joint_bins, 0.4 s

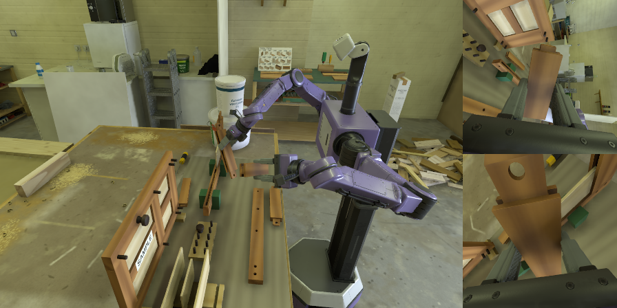R joints 132 -12 54 71 87 76 88, 591 85 246, 58 -11 -81, -51 -83 -25, 60. L joints 90 114 113 103 124 71 2, 438 492 393, 78 -52 -35, 6 -48 87, 39. Torso joints 786. Base. Camera 453 1203 866, 9 -86 -51, -100 -10 0

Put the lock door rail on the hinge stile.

139 125 118 141 101 106 124 135 128 128 128 128 128 128 128 79 128 128 128 128
